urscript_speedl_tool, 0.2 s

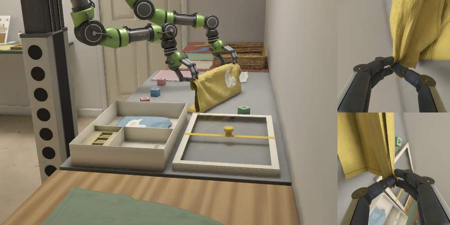R 93 407 1643, 64 61 -46, 50 -79 -35, 0, tips 0 -5 141, 12 8 145, -12 8 145. L 314 405 1946, 64 61 -46, -49 79 36, 0, tips 0 6 141, 12 -7 144, -12 -7 144. Base. Camera 560, -1 32 95, 100 3 0

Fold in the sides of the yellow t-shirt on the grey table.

speedl(in_tool([0.002, -0.053, -0.022, 0.04, -0.04, 0.01]), a=5) # right
rq_move(255) # right
set_thumb([0.000, 0.000, 0.000]) # right
set_index([0.000, 0.000, 0.000]) # right
set_middle([0.000, 0.000, 0.000]) # right
speedl(in_tool([0.002, 0.049, -0.024, 0.00, 0.00, 0.00]), a=5) # left
rq_move(255) # left
set_thumb([0.000, 0.000, 0.000]) # left
set_index([0.000, 0.000, 0.000]) # left
set_middle([0.000, 0.000, 0.000]) # left
set_base([0.000, 0.000, 0.00])
